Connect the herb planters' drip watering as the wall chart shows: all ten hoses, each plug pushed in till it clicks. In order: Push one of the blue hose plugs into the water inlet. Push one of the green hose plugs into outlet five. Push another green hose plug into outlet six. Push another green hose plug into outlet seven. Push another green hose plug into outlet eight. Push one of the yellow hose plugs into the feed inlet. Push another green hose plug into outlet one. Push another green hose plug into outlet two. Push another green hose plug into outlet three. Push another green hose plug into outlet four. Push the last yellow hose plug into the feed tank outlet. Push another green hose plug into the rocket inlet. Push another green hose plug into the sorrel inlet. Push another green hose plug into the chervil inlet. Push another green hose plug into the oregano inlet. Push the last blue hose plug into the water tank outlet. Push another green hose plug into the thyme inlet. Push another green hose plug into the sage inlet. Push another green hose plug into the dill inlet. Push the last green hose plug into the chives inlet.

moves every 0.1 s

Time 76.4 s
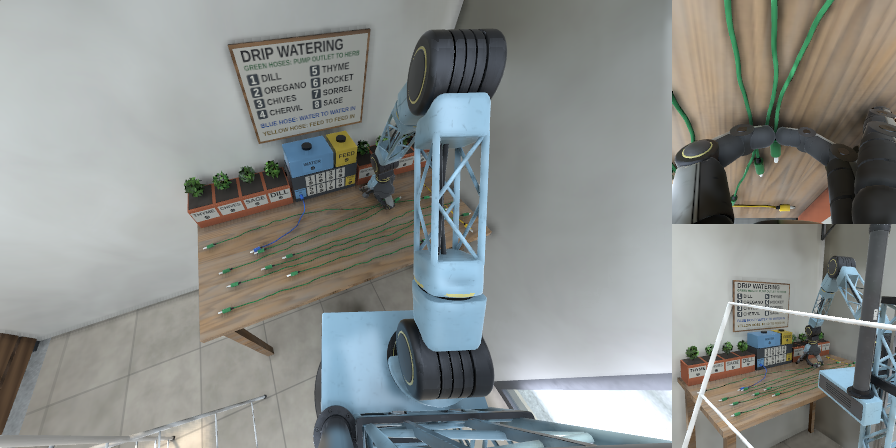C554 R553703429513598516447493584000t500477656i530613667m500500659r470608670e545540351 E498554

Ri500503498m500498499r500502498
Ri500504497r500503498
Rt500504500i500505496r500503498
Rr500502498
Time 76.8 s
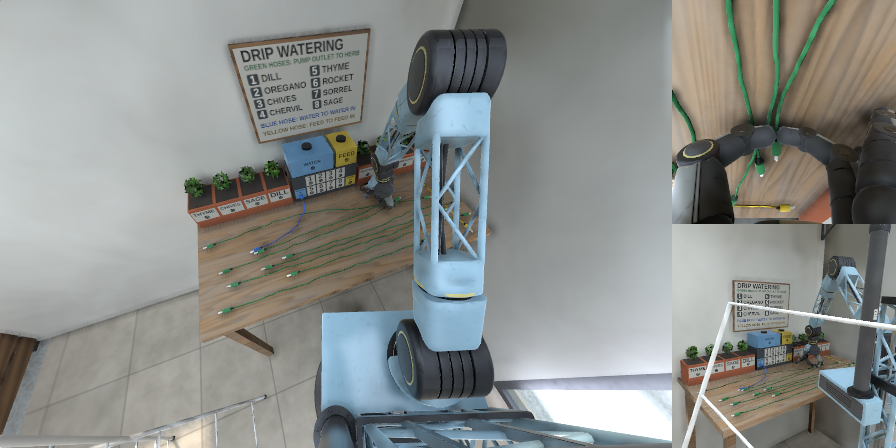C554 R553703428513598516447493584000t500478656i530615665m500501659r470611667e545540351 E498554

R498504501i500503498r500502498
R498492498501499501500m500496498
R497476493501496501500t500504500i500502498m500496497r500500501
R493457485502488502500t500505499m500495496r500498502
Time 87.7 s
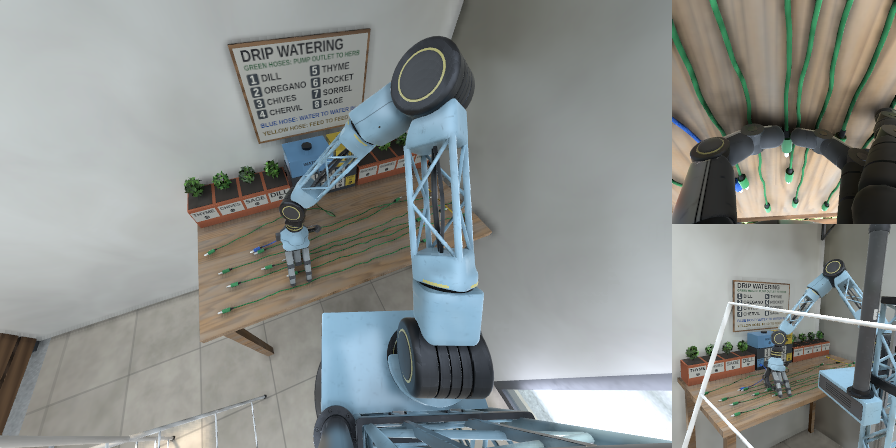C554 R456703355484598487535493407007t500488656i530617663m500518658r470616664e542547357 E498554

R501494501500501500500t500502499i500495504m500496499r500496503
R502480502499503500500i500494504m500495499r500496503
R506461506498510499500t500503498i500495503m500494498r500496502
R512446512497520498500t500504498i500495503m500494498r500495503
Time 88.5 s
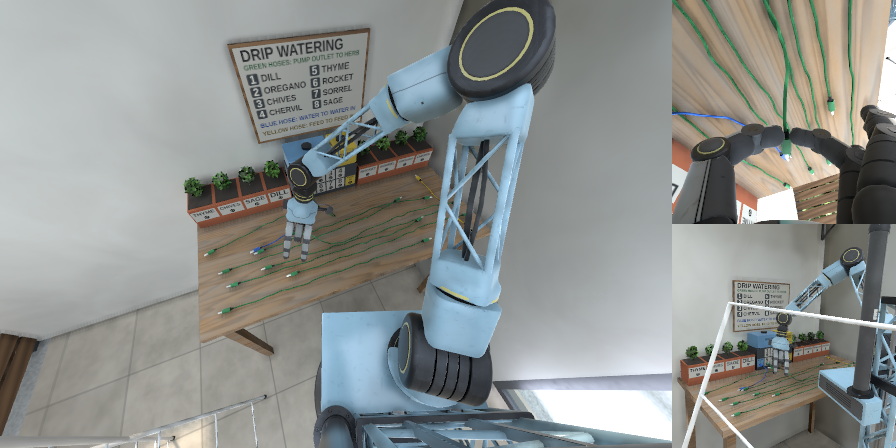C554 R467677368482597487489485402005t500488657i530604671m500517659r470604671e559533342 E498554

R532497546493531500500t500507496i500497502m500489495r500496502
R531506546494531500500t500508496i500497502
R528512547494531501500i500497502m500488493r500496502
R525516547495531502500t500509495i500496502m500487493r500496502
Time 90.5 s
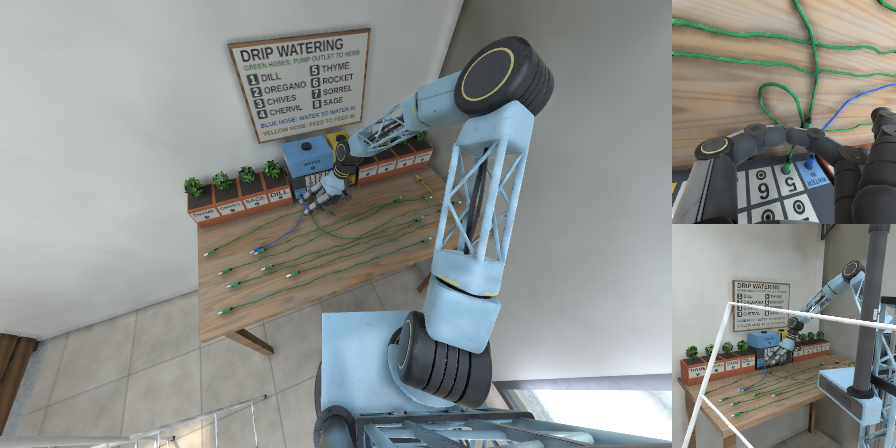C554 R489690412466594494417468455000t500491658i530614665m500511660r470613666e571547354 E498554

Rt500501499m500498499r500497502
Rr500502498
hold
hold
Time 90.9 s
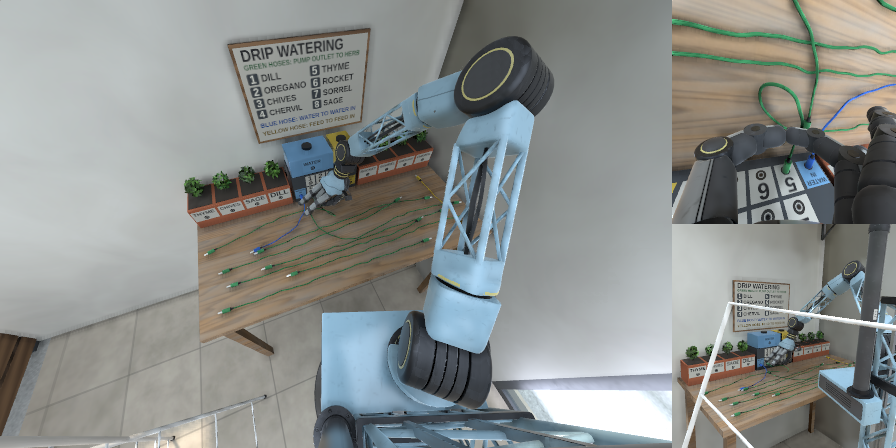C554 R489690412466594494417468455000t500491658i530611668m500511660r470609669e571547354 E498554

hold
hold
hold
hold
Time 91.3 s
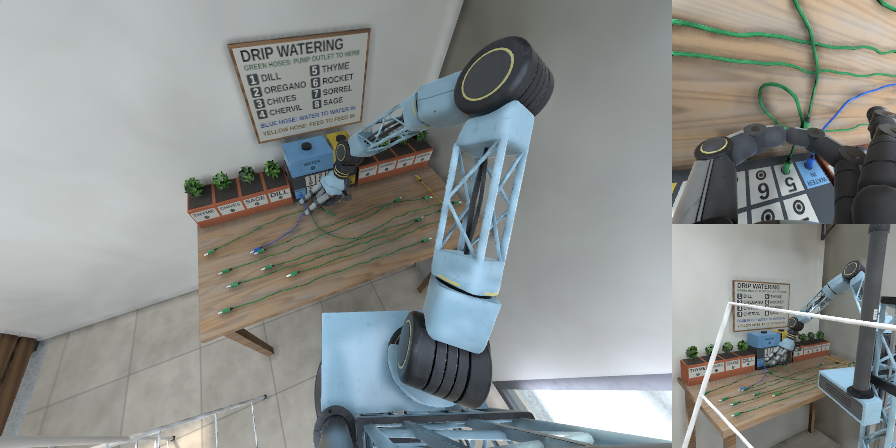C554 R489690412466594494417468455000t500491658i530611668m500511660r470611668e571547354 E498554

hold
R489491499501501498500t500501499r500505496
R479484499503503497500t500497499i500505497m500502499r500509493
R473487498506505494500t500491500i500511492m500506500r500508494e463480488
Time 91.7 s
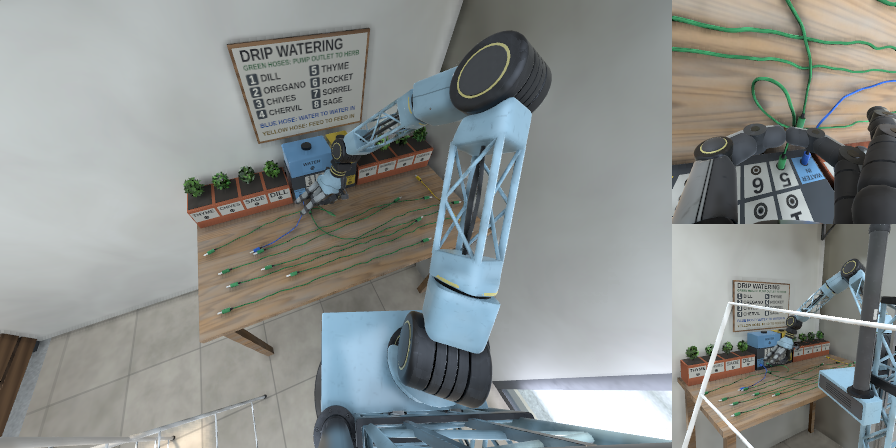C554 R485687412468595496416470456000t500490658i530612667m500511660r470612668e566543352 E498554

R477498498507506492500t500488500i500513490m500509500e457483489
R479503499508506491500m500507501r500511491e452485489
R478504499508507491500r500508493e450487489
R476509498508506491500t500498500r500505496e453494493
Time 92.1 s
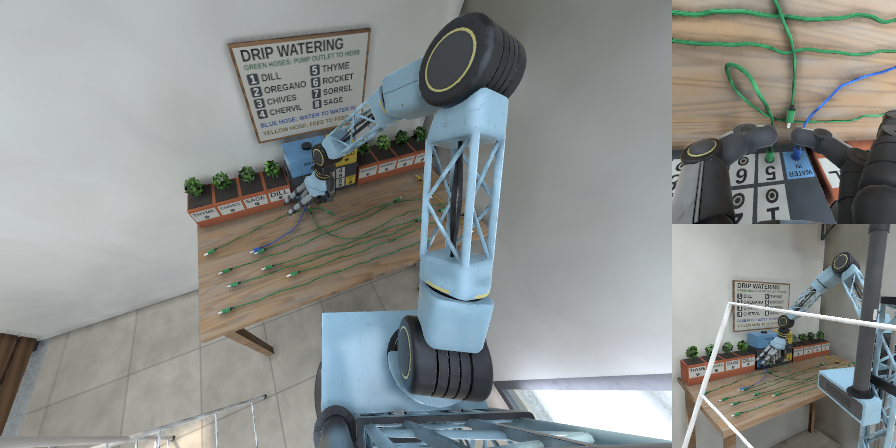C554 R476687412479597508409484461016t500479658i530624657m500519660r470622660e549538348 E498554

R476515497507505493500m500499500r500503497e458501499
R484512498504503496500m500499500e473503500
R494504499502501498500e488500499
hold
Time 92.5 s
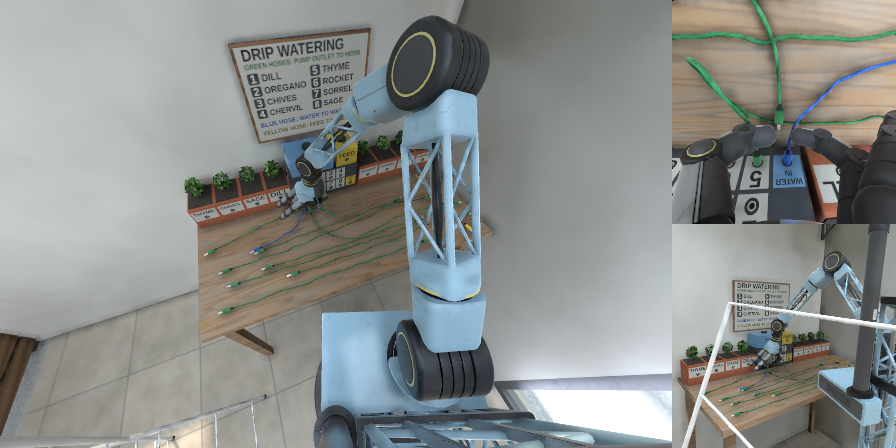C554 R470691411487598515407493465016t500479658i530625657m500518660r470624657e538538348 E498554

hold
R503516495500501500500
R505531492
R504534493500501500500
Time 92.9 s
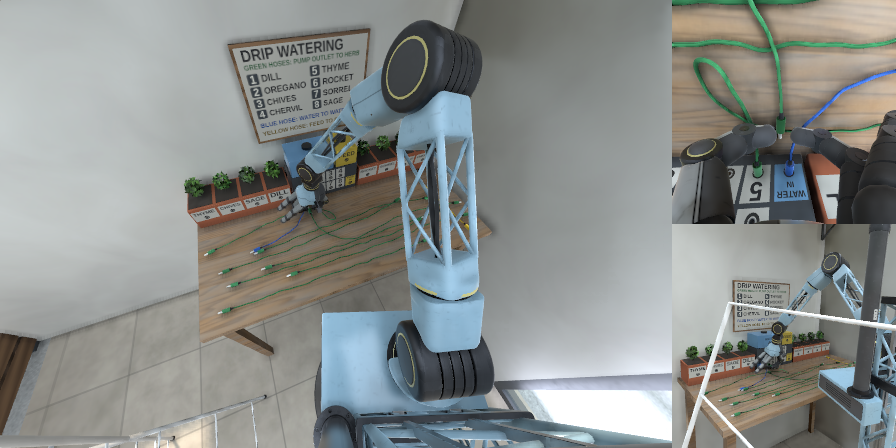C554 R470697409487598515406493465016t500479658i530625657m500518660r470625657e535540350 E498554

R501525497t500501500
R501513499
hold
Rt500500501m500498500
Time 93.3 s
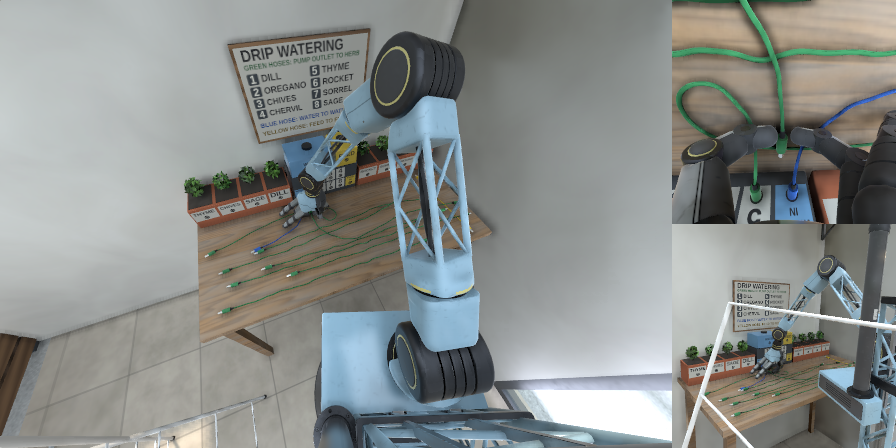C554 R471703409487598516406493466014t500480656i530625657m500518660r470625657e532543352 E498554

Rt500503501m500495500
hold
Rt500503501m500495500
Rt500503501m500495500
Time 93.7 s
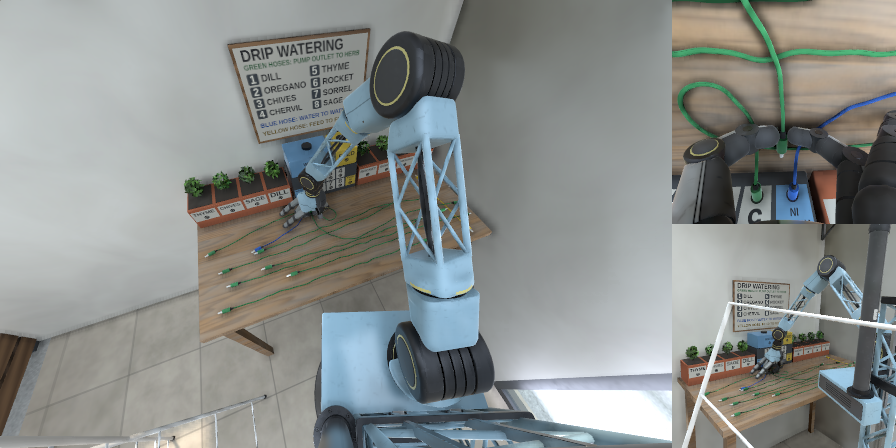C554 R471703409488598516406494466008t500483656i530625657m500514660r470625657e532543351 E498554

Rm500495500
Rt500503501m500495500
Rt500501500m500497498
Rt500505498i500497503m500491495r500495505
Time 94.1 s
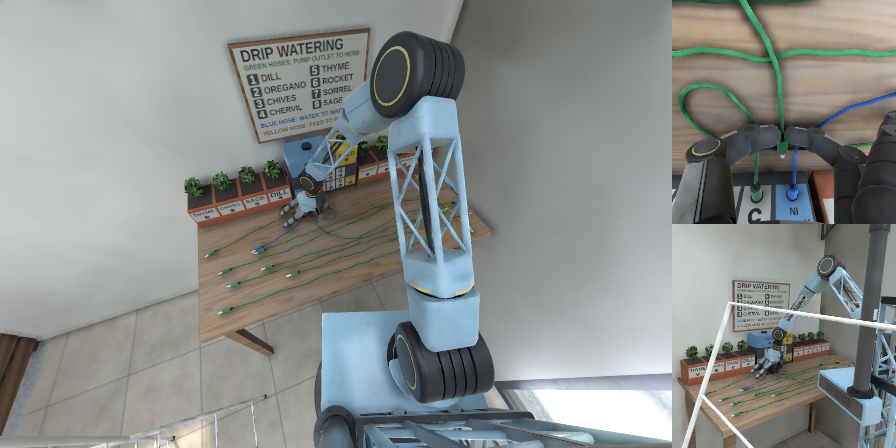C554 R471703409487598516406494466003t500484657i530625657m500510660r470625657e532543351 E498554

Rt500508496i500493506m500486492r500493506
Rt500509496i500491508m500485492r500493506
Ri500492506r500492506
Rt500509496i500492506r500492506
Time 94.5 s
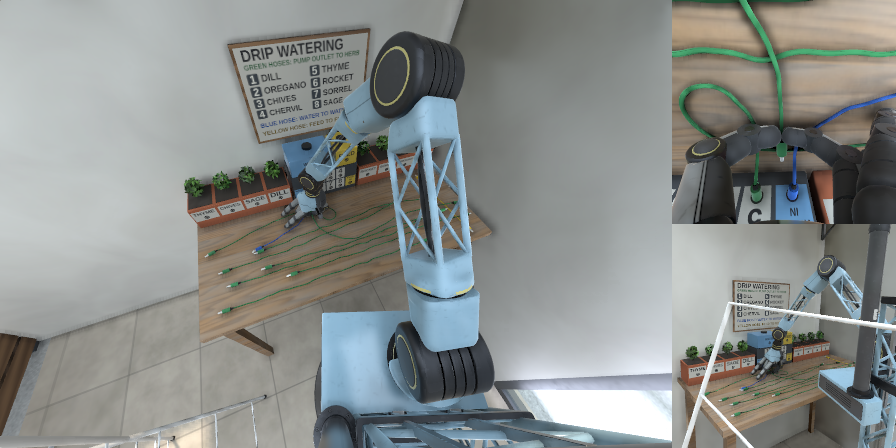C554 R471703409487598516406494466000t500484657i530617664m500508659r470617663e532543351 E498554

Ri500492506r500492506
Rr500492505
R502502500t500510495i500494504m500486492r500492505
R502494500r500493504
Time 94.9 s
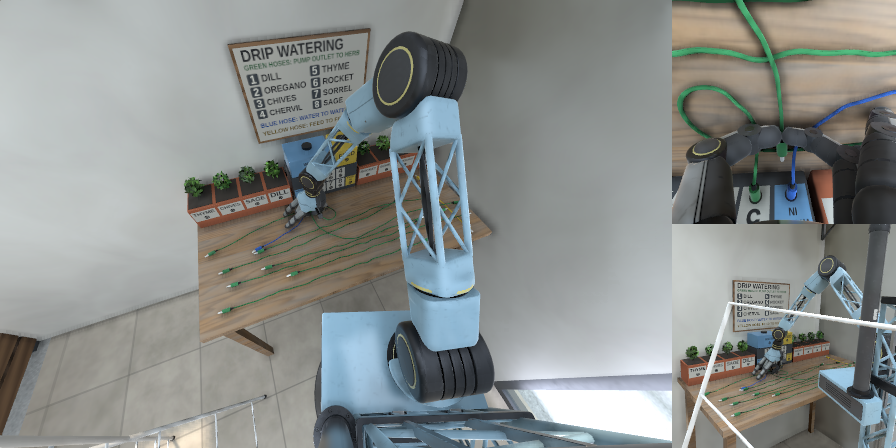C554 R471703409486598515406492466000t500485657i530614666m500508659r470607670e533543352 E498554

R503485500500500500500r500493504
R508476502498500503500i500494504r500494503e523490493
R513472503495499506500t500507497i500494504m500490495r500495503e538491496
R520476507493498508500t500506498m500491496r500496502e548498501
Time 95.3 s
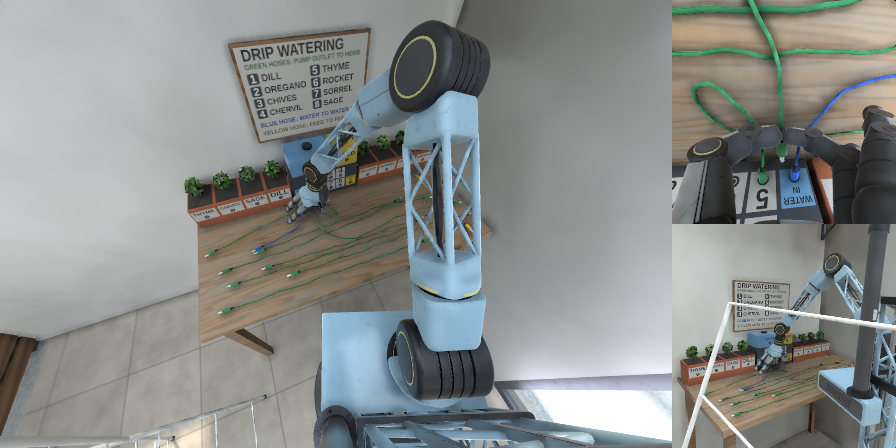C554 R474695409483598512407488466000t500485657i530606671m500508659r470600674e542539349 E498554

R525486511492497509500t500507497i500498501m500490495r500497501e553508508
R528497515492497510500t500509495m500487492e555518514
R528507523492498511500m500485491r500498500e555530522
R525516530493498510500t500510495i500499501r500498501e552541528
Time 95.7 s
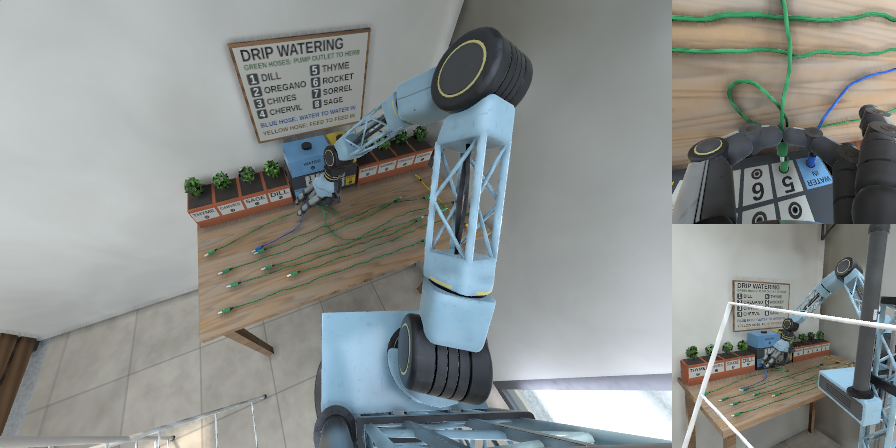C554 R484692415470595501411473464000t500485658i530604672m500508660r470596676e562545354 E498554

R516517529495498507500i500497501
R506512522t500510494i500499501m500485491
R499505511i500501499
Rt500507496i500499500m500488494r500499500
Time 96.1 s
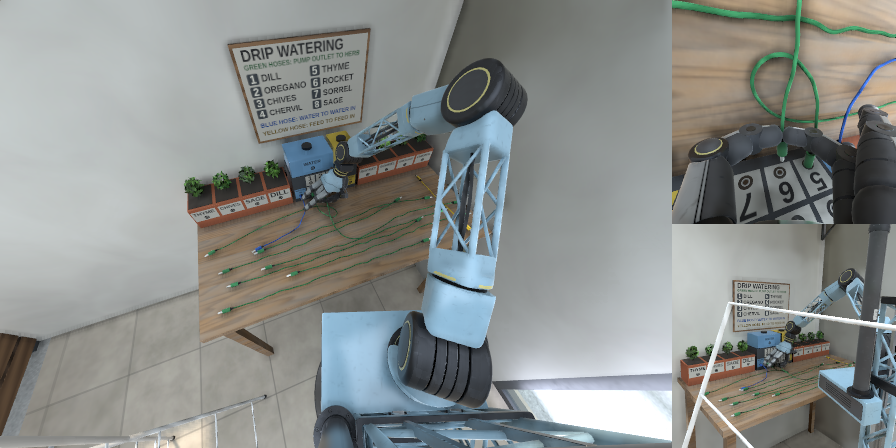C554 R487698424464593496413466464000t500486658i530605673m500508660r470595676e571556362 E498554

Rt500505497i500503498m500492496
hold
hold
Rt500505497
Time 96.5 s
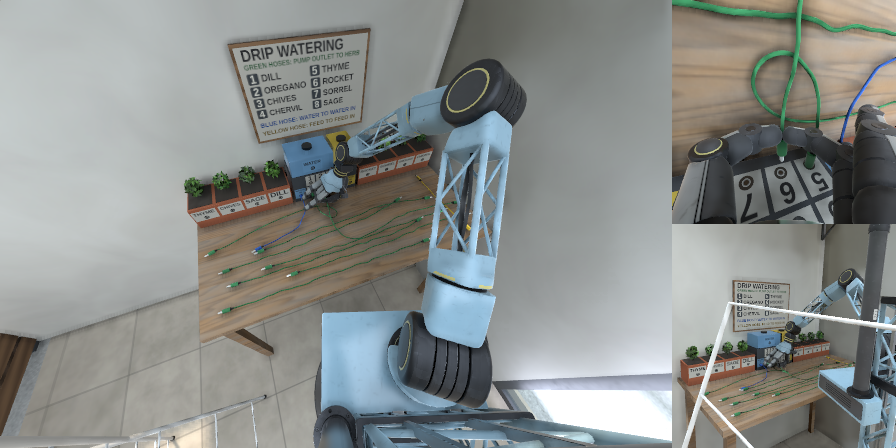C554 R487698424464593497413466464000t500485658i530604673m500508660r470594677e571556361 E498554

hold
R500499501500501500500
R499498503501502500500
R498497505501502501500
R498497505501502501500
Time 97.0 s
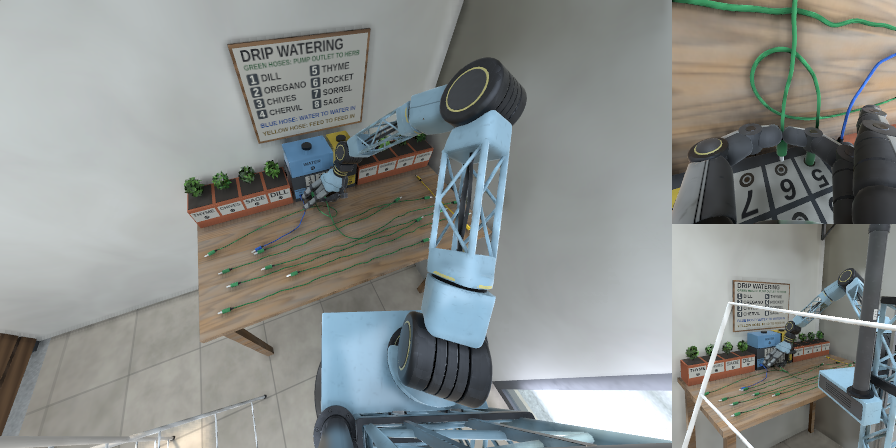C554 R487697425464593498413466466000t500485658i530605672m500508660r470594676e570556361 E498554

R499497506
R498498505501501500500
R497499505501501500500
R498500505
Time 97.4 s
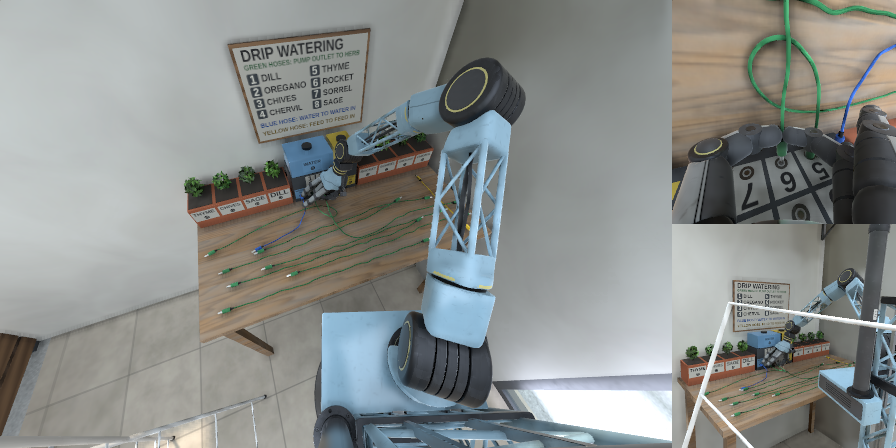C554 R486697427464593500412466467000t500485658i530605672m500508660r470594676e570556361 E498554

R498499505501499500500
R498498505501497501500
R497497505501496501500
R497497506502495501500t500506497m500491495r500501500
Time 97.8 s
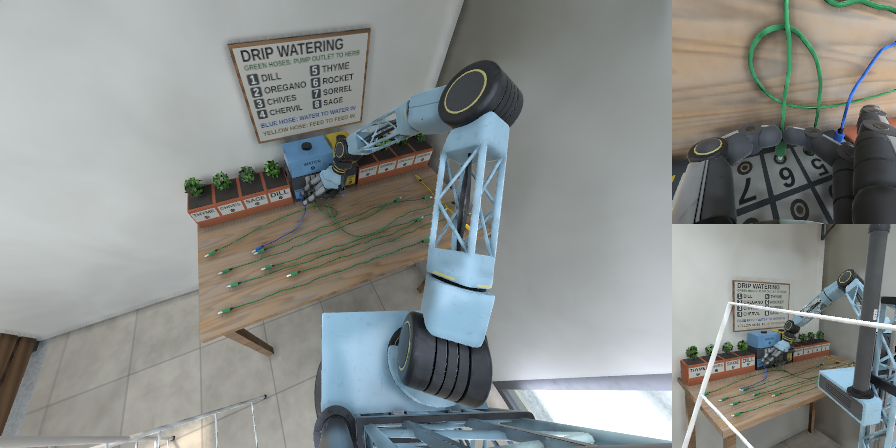C554 R485696429463593499413465464000t500485658i530605672m500508660r470594676e570557362 E498554

R497497507502495501500t500507496m500490494
R497497506502495500500t500508495m500488493
R497497508t500509495m500487492
R495497509501498501500t500510494m500485491
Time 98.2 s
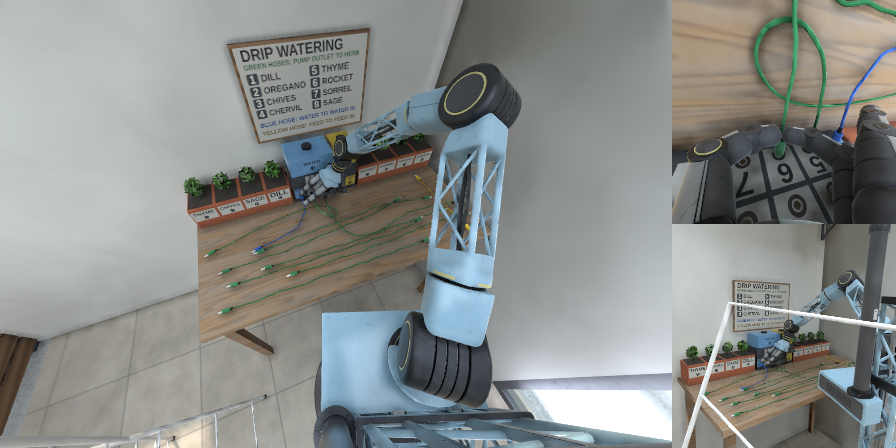C554 R485696430463593499416466458000t500485659i530605672m500508660r470595676e571559363 E498554

R495498510501499501500t500511493m500485490
R495498510
R495498508m500485491
hold
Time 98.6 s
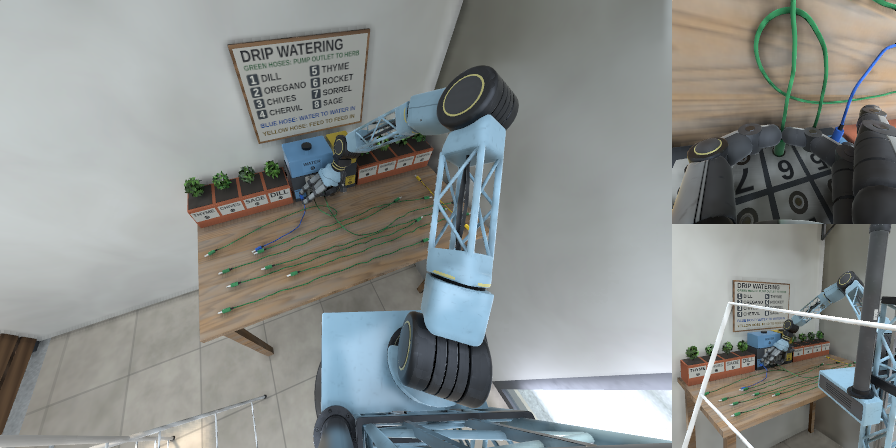C554 R484696432462593499416465458000t500485659i530605672m500507660r470595676e571560364 E498554

hold
R497499505t500511494i500504497m500486492r500501499
R499499501t500506496i500505496m500493495r500510495
R501500498t500499498i500514490m500504499r500520488
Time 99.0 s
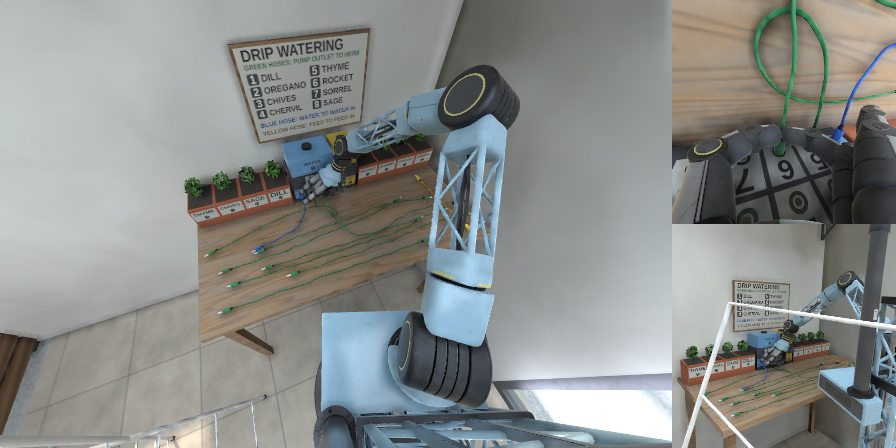C554 R485696431462593499416465458000t500485659i530605672m500507660r470597675e571559364 E498554

R502500495t500495499i500521483m500511500r500527482
R503499493t500494500i500519485m500511501r500519487
R504497490t500495500i500511491m500509501r500511492
R507491480500498499500i500505496m500503500r500505496
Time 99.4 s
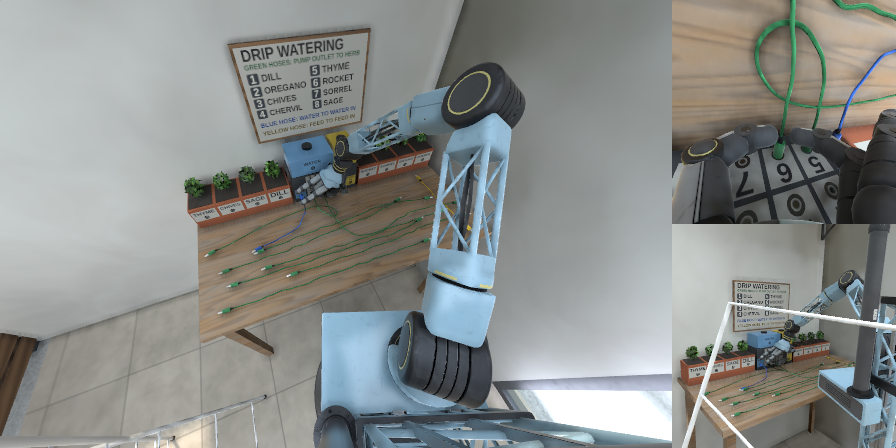C554 R486695429462593499416465457015t500480658i530623659m500518660r470623659e572558362 E498554

R510485467500495499500t500499500i500502498
R507480452501488498500r500501499
R500480442502480497500
R489482437503475496500
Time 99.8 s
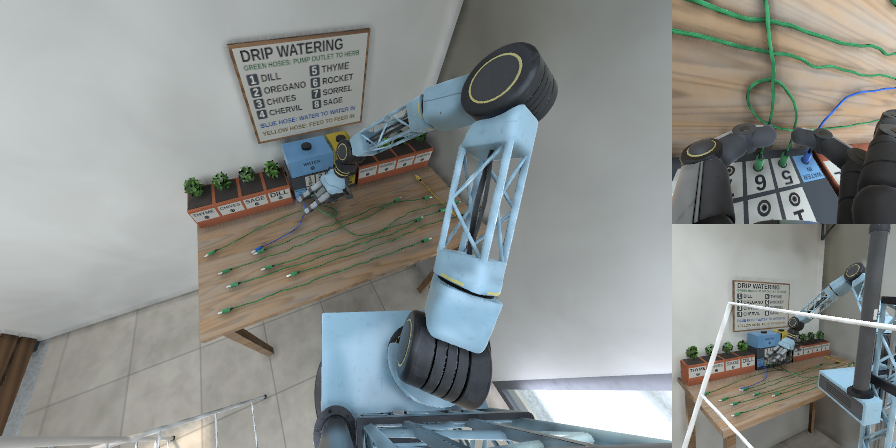C554 R488688411465594496423469444017t500479658i530623659m500519660r470625657e575547353 E498554

R480485438504472496500i500503497
R474489441504471496500
R470492445504470497500
R467494448504470497500
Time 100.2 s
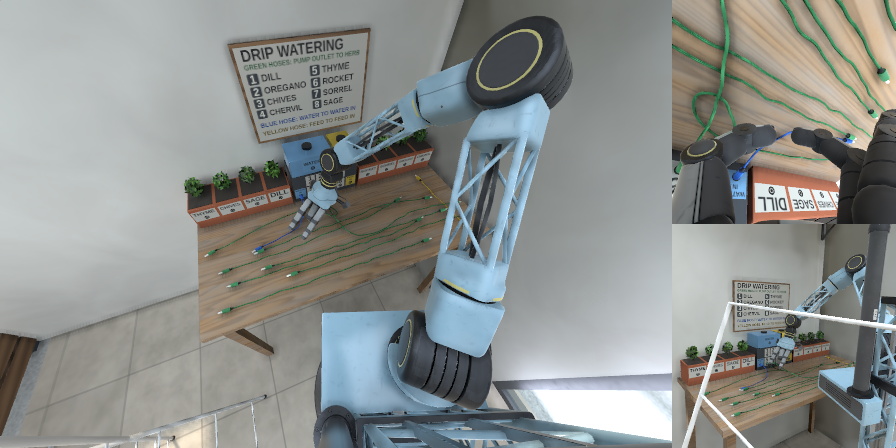C554 R478683387473596490450477416017t500479658i530622659m500519660r470625657e570539347 E498554

R465497450504471498500
R462499452505471499500
R460501453505471499500
R457503453505471500500
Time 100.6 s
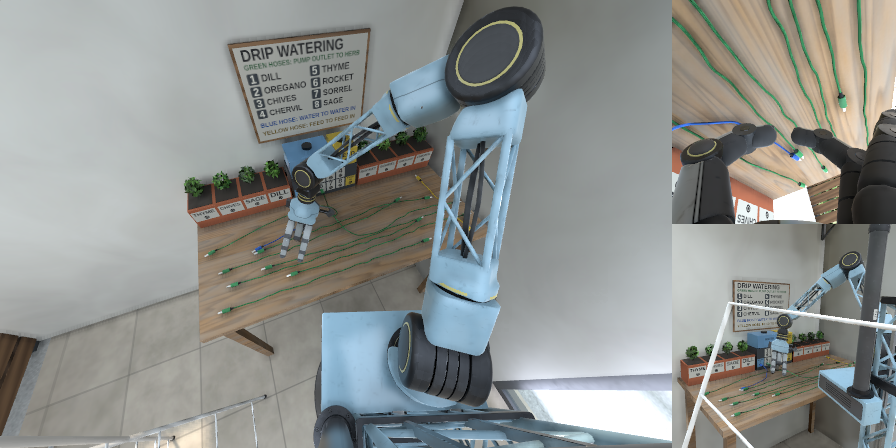C554 R463683367480597487489485402017t500479658i530622659m500519660r470625657e558537347 E498554

R454507454505472500500
R452511457505474501500
R451515460504477502500
R459517470502483502500
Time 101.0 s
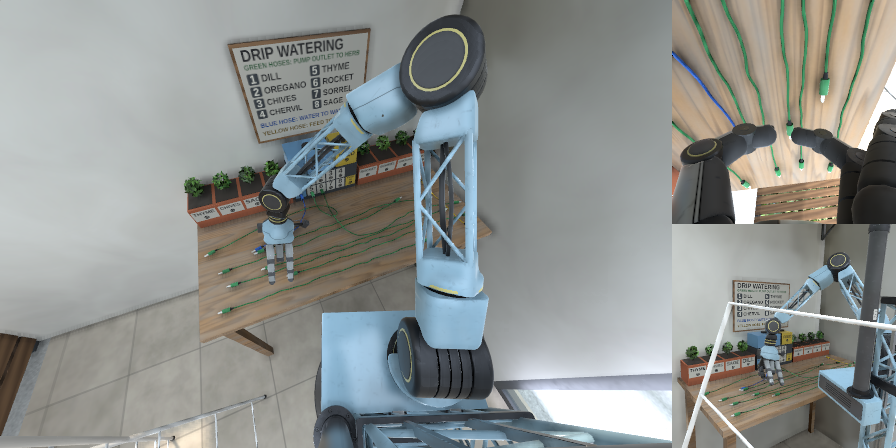C554 R444687349484598487526492404017t500479658i530622659m500519660r470625657e540541351 E498554

R471516481501490501500
R485509491
R494503496
hold
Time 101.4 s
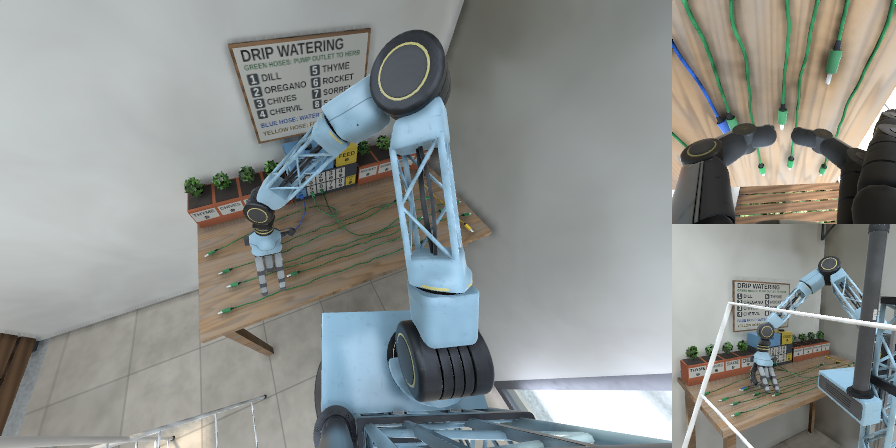C554 R436691344485598487535493406017t500479658i530622659m500519660r470625657e531544353 E498554

hold
R505516500
R509531499
R507534499
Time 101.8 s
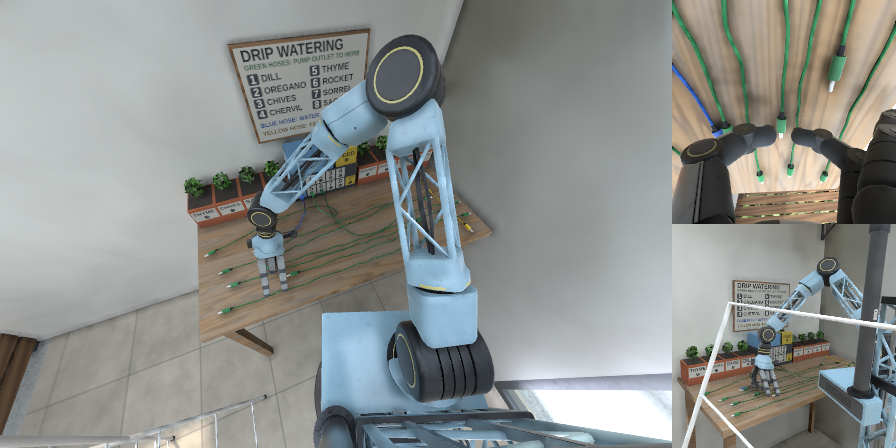C554 R437698344485598486534492406017t500479658i530622659m500519660r470625657e529547355 E498554

R503524500
R501512500
R501505500
Rt500503501i500502498m500501501
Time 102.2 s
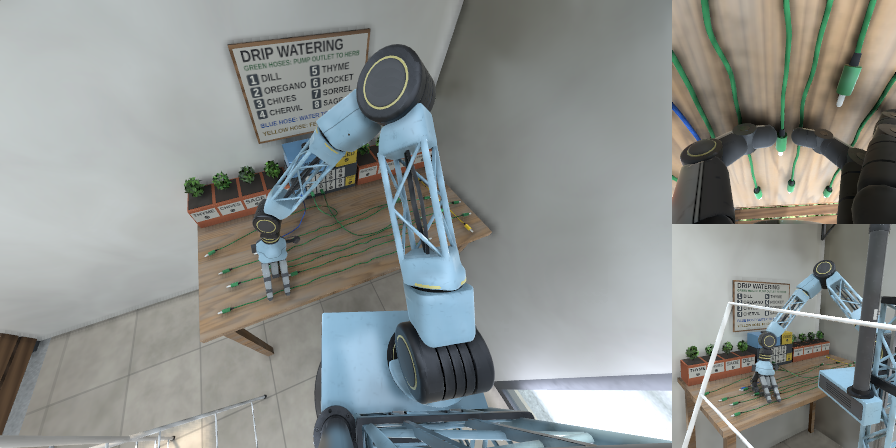C554 R438703344484598487534493406017t500479657i530622659m500519659r470625657e526549356 E498554

Rt500504501
R501504500
Rt500503501i500503497m500501501
Rt500503501
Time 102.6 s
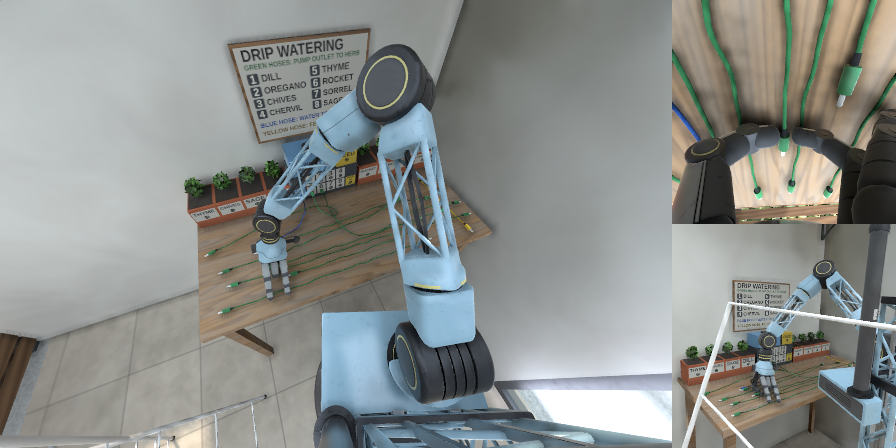C554 R438703344484598487534493406013t500483657i530621660m500520659r470625657e526549356 E498554

hold
Rt500502501m500501501
Rt500502501
Rt500502501
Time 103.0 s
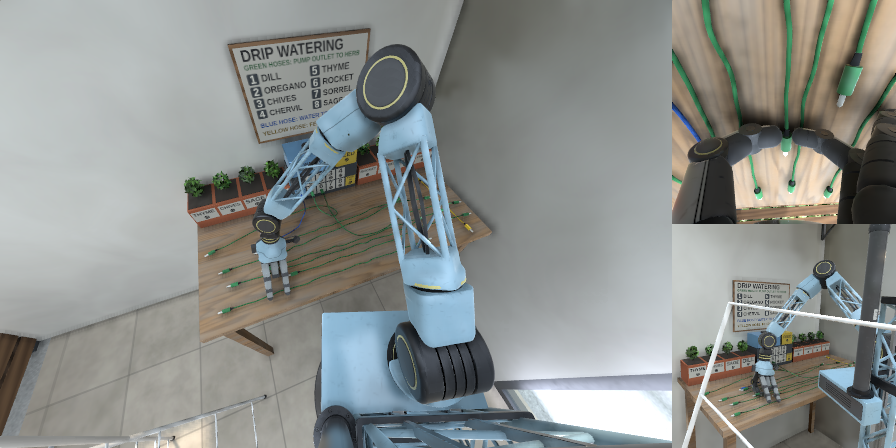C554 R438703344484598487534493406011t500486657i530621660m500520659r470625657e526550356 E498554

Rt500502501m500502501
Rt500502501
Rt500502501m500502502
Rt500499501
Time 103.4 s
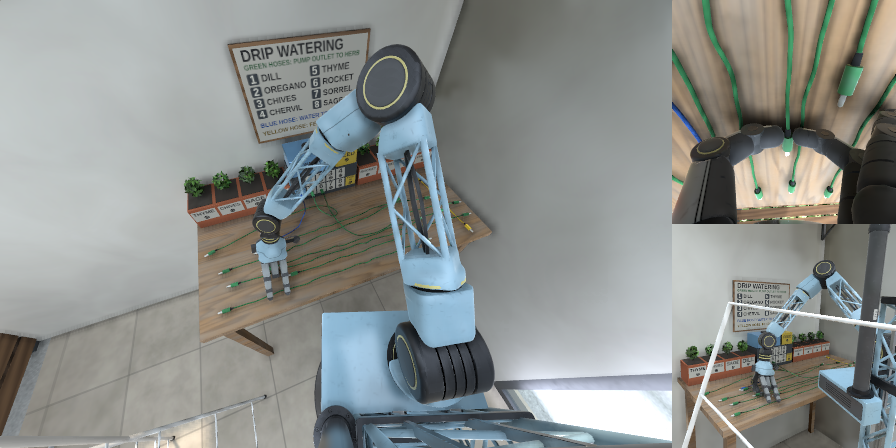C554 R438703344484598487534493406009t500488657i530621660m500521658r470625657e526550356 E498554

Rt500499500i500503498m500497500r500498502
Ri500501499r500496503
Ri500499501m500497500r500496504
Rt500501500i500496503m500497500r500495504
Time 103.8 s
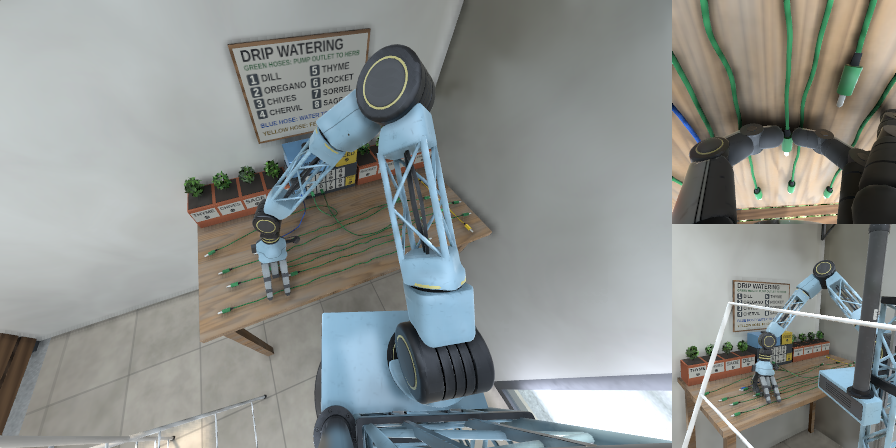C554 R438703344485598487534493406009t500487656i530622660m500520658r470621660e526550356 E498554

Ri500495504m500496499r500493505
Rt500502499m500495499r500494505
R500500500t500503499i500494504r500493505
Ri500493505m500494499r500493505
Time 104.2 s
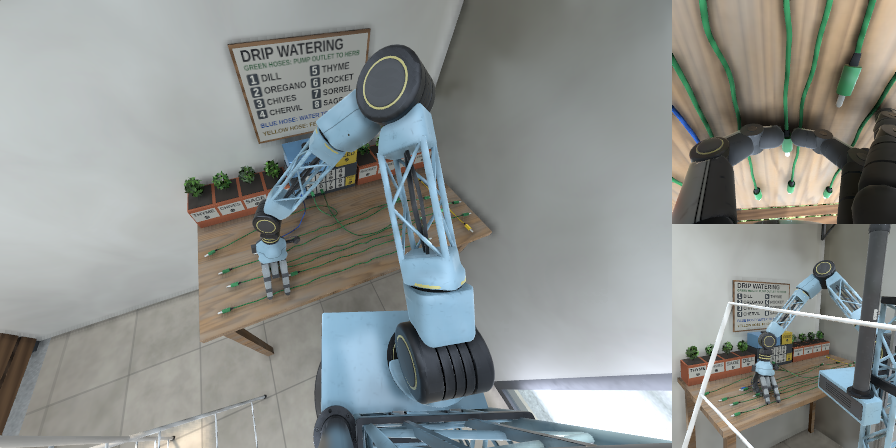C554 R438703343485598487534492406007t500488656i530617663m500518658r470615665e526550356 E498554

Rt500503499i500493505m500494498r500496503
Rt500504498i500492505m500492497r500495503
R500500500500500500500t500505498i500492505m500492497
Rt500506497i500492505m500491496r500496502
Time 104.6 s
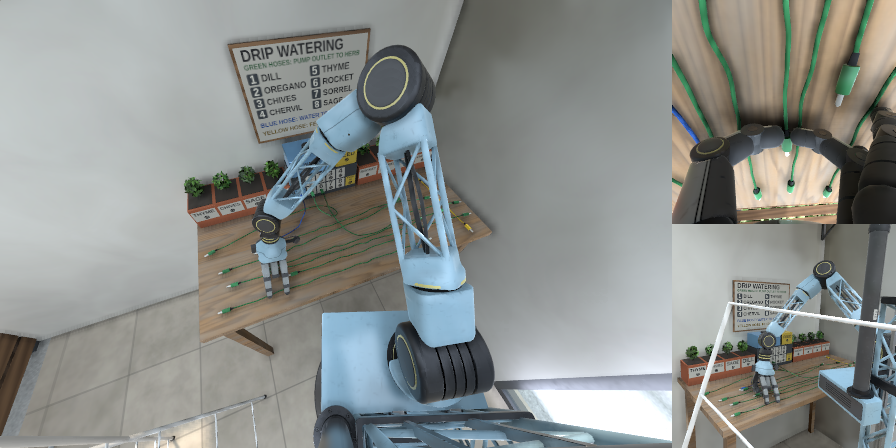C554 R438703343485598486534492406006t500488657i530613666m500518658r470608670e527550357 E498554

Ri500492505m500490496r500495503
Rt500507496i500492505m500489495r500494503
Rm500488495r500494503
Rt500506497i500495503m500489495r500498501
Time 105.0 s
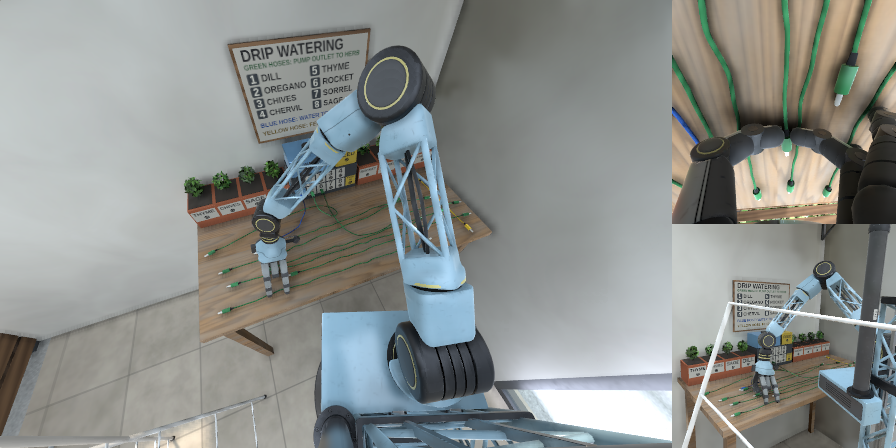C554 R438703343486598485534491406006t500488657i530611667m500518659r470602672e527550357 E498554

Rt500501499i500502499m500493498r500509495
Rt500495500i500506496m500498500r500516490
Rt500493501m500500501r500516489
Rt500493501i500512490r500514489
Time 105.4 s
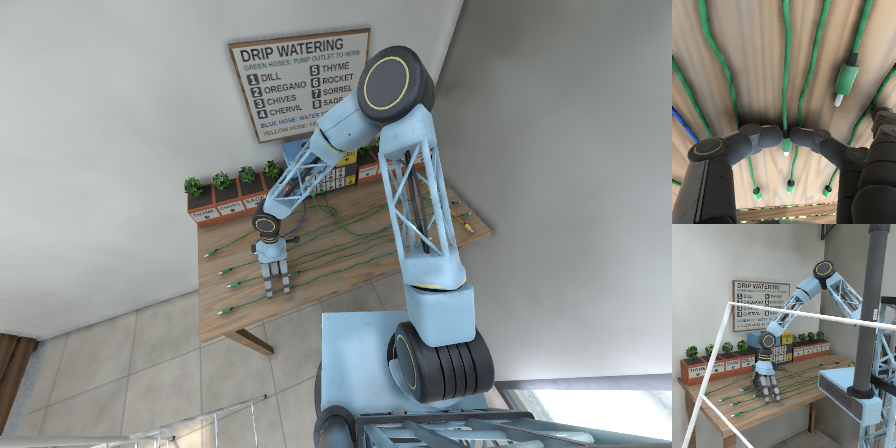C554 R438703343485598486534491406009t500485657i530616664m500517659r470615665e527550357 E498554

Rt500494501i500509492r500509492
Rt500495501i500507494m500500502
Ri500502498
hold
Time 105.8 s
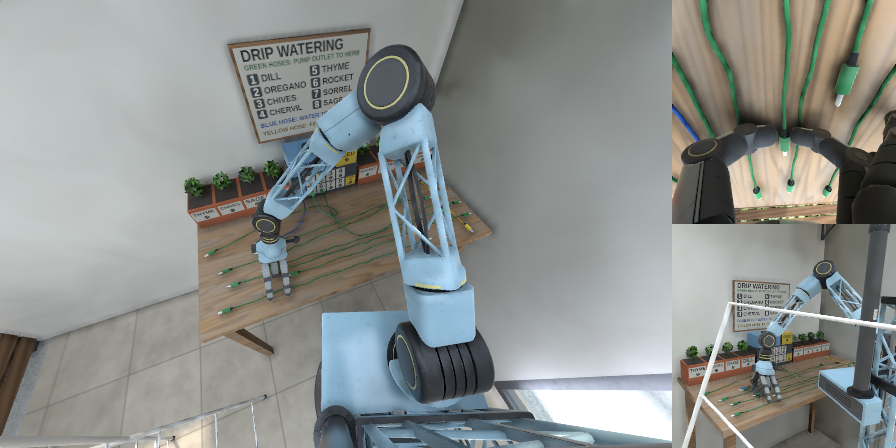C554 R438703343485598486534492406014t500479657i530625657m500517660r470624657e527550357 E498554

R500502501t500498501
R503503502t500499501
R505504503501500501500t500502501m500498501
Rt500505500m500500501
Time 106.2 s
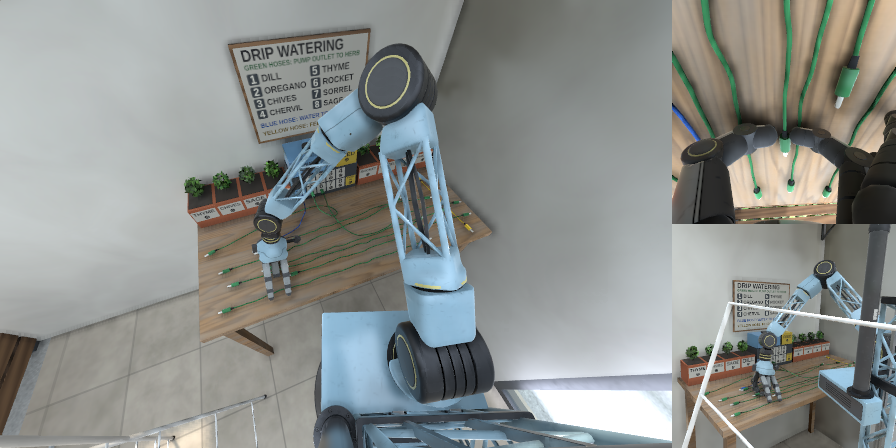C554 R439703344484598487535493406013t500480657i530624657m500517660r470624657e527549356 E498554

Rm500500501
R502505501t500504500m500501500
R502504501t500503501
Rt500503501m500501501
Rt500503501
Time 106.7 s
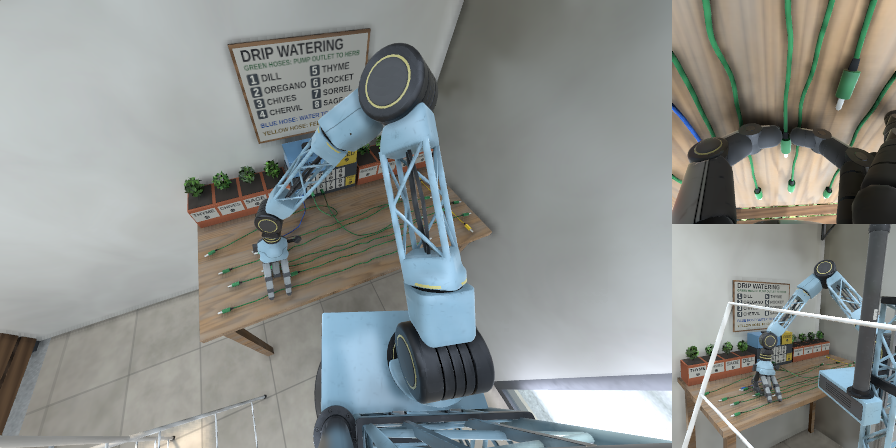C554 R439703344484598487534493406008t500486657i530624657m500518659r470624657e527549356 E498554

Rt500503501
Rt500503500m500501501
hold
Rt500500501
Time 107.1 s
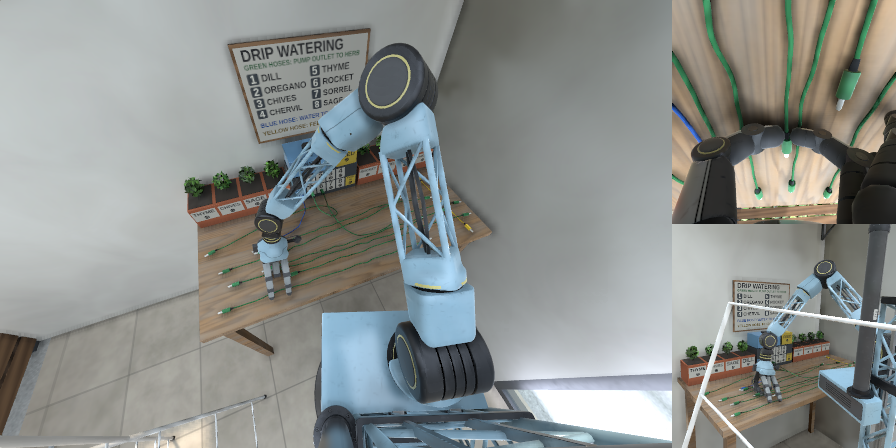C554 R439703344484598487534493406006t500488657i530624657m500518659r470624657e527549356 E498554

Rt500500499i500499502m500497499r500499502
Rt500504498i500496504m500491497r500496504
Rt500507495i500493506m500486494r500493506
Rt500506496i500493506m500488495r500493506
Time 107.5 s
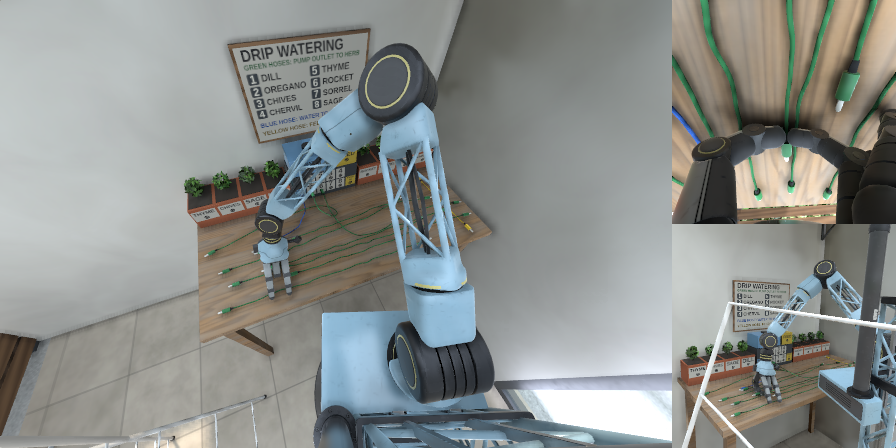C554 R439704344484598487534493406001t500490656i530620661m500514657r470620661e527549356 E498554

Rt500506497i500492506m500489496r500492506
Ri500492506r500492506
Rt500506497r500492506
Rt500507497i500492506m500489496r500492505
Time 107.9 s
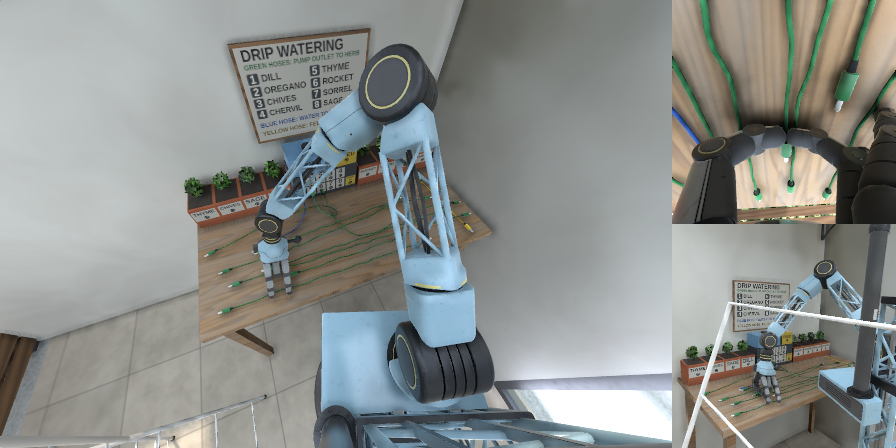C554 R439704344484598487534493406000t500490656i530617664m500513657r470611668e527549357 E498554

R501498501500501500500r500492505
R501485502500502500500i500492505r500492505
R503469503500505500500t500506497i500492505m500492497r500493504
R509451507499511499500t500504498i500492505m500495498r500496502
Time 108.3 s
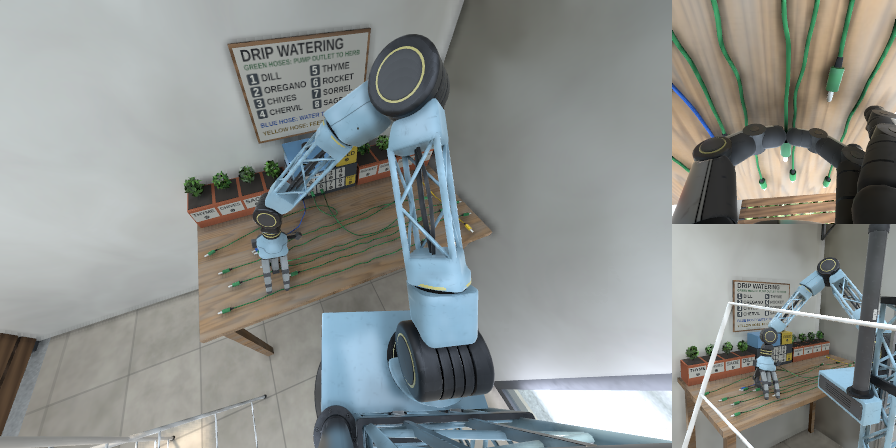C554 R440695345484598487529492405000t500490657i530608669m500513658r470602673e531546354 E498554

R516442513498516499500t500502499i500494504m500498500r500500499
R525444522497520498500i500498501r500505497
R534453529495523498500i500503498r500507496
R541466537494525498500t500503499i500506496r500508496
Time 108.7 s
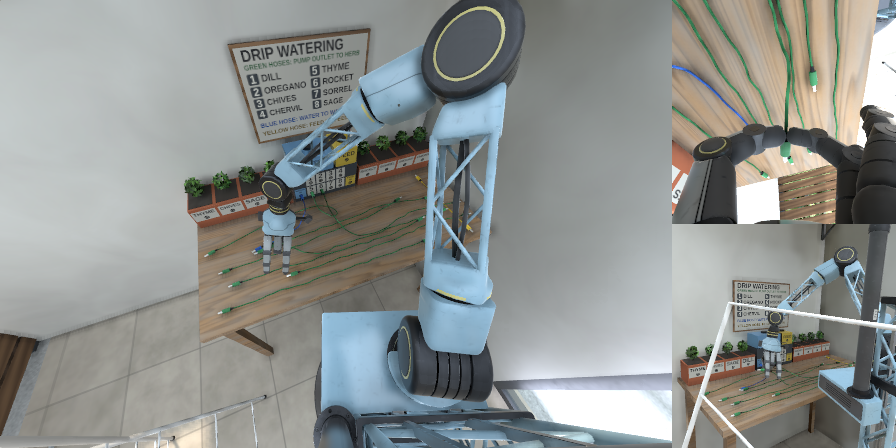C554 R451674355483598488500487401001t500490657i530606671m500514659r470606671e548533343 E498554

R546478543494526499500i500507496r500507496
R547490546494526499500i500506496r500505497
R547499548494527500500r500503497
R546507550494528500500i500502498
